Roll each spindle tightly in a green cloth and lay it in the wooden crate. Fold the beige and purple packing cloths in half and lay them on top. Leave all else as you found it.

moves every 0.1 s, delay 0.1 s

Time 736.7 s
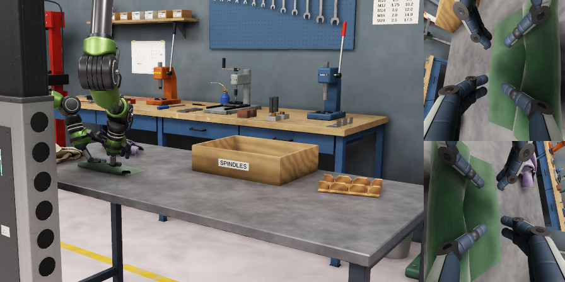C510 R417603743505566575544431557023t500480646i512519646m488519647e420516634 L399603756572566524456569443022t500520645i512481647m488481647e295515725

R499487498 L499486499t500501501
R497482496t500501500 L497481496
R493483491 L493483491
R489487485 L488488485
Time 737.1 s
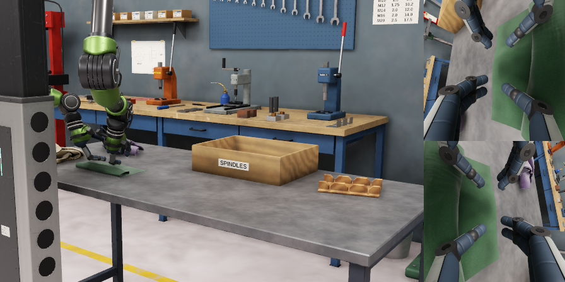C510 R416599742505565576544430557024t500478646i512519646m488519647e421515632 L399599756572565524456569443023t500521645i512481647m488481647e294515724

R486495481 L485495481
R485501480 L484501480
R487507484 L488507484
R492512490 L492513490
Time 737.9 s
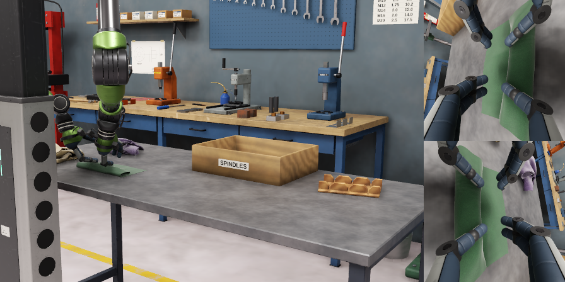C510 R410600734505565576544430557021t500481645i512519646m488519647e430512627 L393600748572565524456570443021t500519645i512481647m488481647e285511731

R506504507t500496501 L505505508
R509504511 L508504511t500505502
R511504514t500494502 L510504514t500507502
R512503515t500493502 L512503516
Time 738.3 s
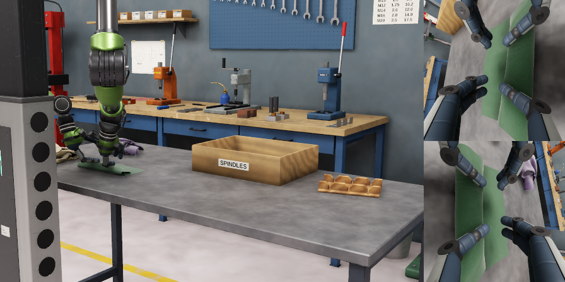C510 R411601736505565576544430557018t500484644i512519646m488519647e427513628 L394601750572565524456570443018t500516644i512481647m488481647e288512729

R513504516t500492502 L512504517t500508502
R513504516t500491502 L512504517t500509502
R513505516 L512505517t500509503
R513504516t500490502 L512505517t500510503
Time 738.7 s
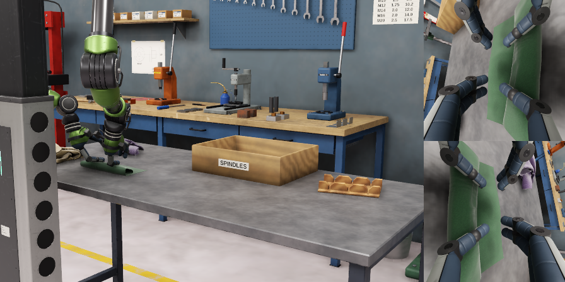C510 R415602741505565576544430557019t500483644i512519646m488519647e421515632 L398602755572565524456569443019t500517644i512481647m488481647e293515725

R512504515t500491502 L510505515t500510503
R510504512t500491502 L508505512
R506504508 L505505508t500509501
hold
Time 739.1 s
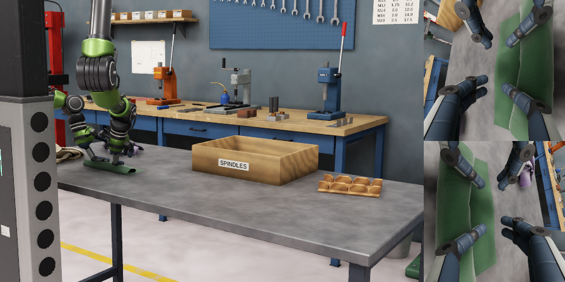C510 R419602746505566575544431557024t500478646i512519646m488519647e418517636 L401602759572565524456569442022t500520646i512481647m488481647e299517724

Rt500496501 L500504502
Lt500506501
Rt500498500
Lt500504500
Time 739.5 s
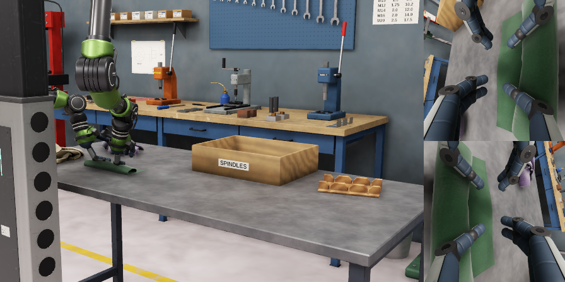C510 R420602747505566575544431558026t500476646i512519646m488519647e417518637 L403602761571566524456569442025t500523646i512481647m488481647e300517724

R501502500t500499500 L498503500
R501498500t500499500 L498498500t500503500
R500492499501501499500t500499500 L498492500501501499500
R498485498 L497486498
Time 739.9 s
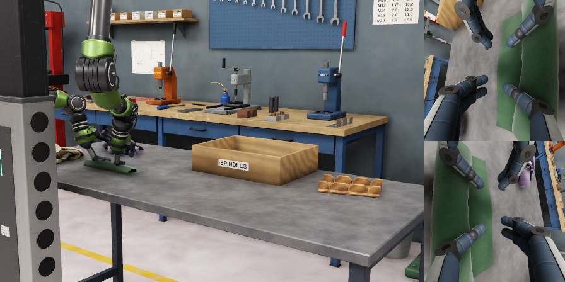C510 R420602747505566575544431558025t500477646i512519646m488519647e417518637 L403602761571566524456569442025t500523646i512481647m488481647e300517724

R495481495t500501500 L496481494t500499500
R491484488501500500500t500503499 L492484488t500496500
R488490483 L488490484
R486498481 L486498482t500497500
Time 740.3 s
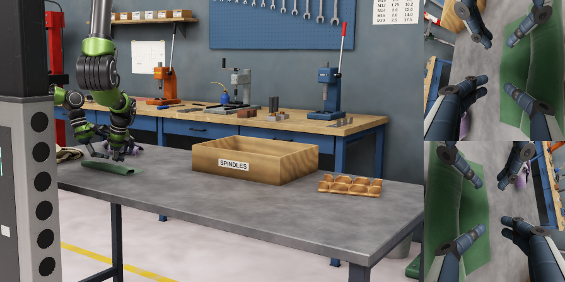C510 R419597746506565575544431557025t500477646i512519646m488519647e419516634 L401597759572565524456569443026t500524646i512481647m488481647e297516723

R487504483t500501500 L487504483
R491510488 L491510488
R495514493 L495514493
R498514497 L497514497
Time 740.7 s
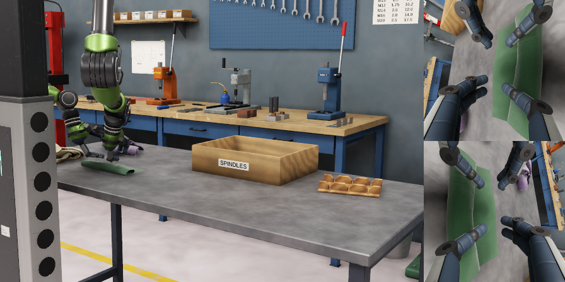C510 R415597740506565576544430557023t500479645i512519646m488519647e423514629 L397597754572565524456570443023t500521646i512481647m488481647e291513725

R500511500 L499511499
R502507503 L502507502
R504504505 L504504505t500501500
R507503508 L507503509
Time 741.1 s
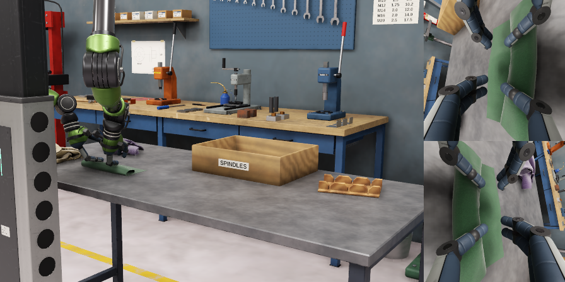C510 R414601740506565576544430556021t500481645i512519646m488519647e423514630 L397601753572565524456570443020t500518645i512481647m488481647e291514726

R509503512t500497501 L509503513
R512503515 L512503515t500504501
R513504516t500496501 L512504516t500505501
R513504516 L512504516
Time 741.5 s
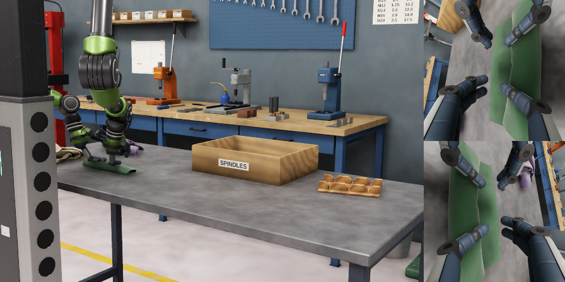C510 R417601743505565576544431557020t500482645i512519646m488519647e420516633 L399601757572565524456570443020t500518645i512481647m488481647e295515724

R513504515t500494502 L512504516t500506501
R512504515t500494502 L512504516
R512504514t500494502 L512504515t500506501
R510504512t500494501 L509504513
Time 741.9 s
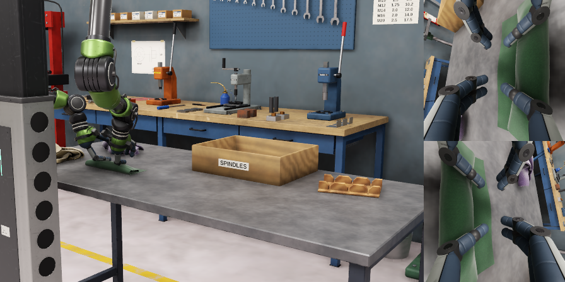C510 R421602748505565576544431557021t500481645i512519646m488519647e417518638 L403602762572565523456569443021t500519645i512481647m488481647e301517724

R508504509 L507503510
R505503505 L504503506t500504501
hold
hold
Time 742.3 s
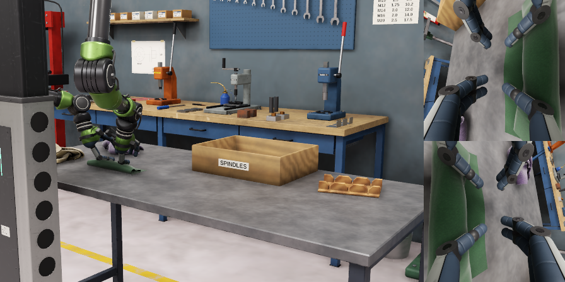C510 R424602751505566575545431557023t500479646i512519646m488519647e416519642 L406602765572566523455569443024t500522646i512481647m488481647e305519724

Lt500502501
hold
Lt500501500
R500499499 L500499500
R500494499t500498500 L500493499t500501500
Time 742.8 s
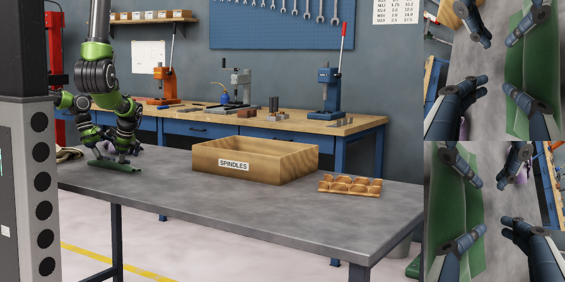C510 R424602752505566575545431557024t500478646i512519646m488519647e416519642 L406602765572566523455569443024t500522646i512481647m488481647e305519724

R498488497 L499487498t500501500
R496482495 L497481496t500499500
R492482490t500502499 L492482490t500498500
R487487484t500503499 L487487484
